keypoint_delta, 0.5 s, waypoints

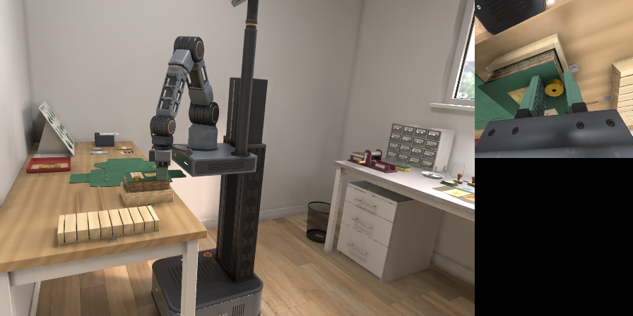R -259 356 1120, 0 100 -1, 29 0 -96, 31. Base. Camera 460, 2 23 97, 100 -8 0

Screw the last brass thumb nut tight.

R500500500498500461503501538
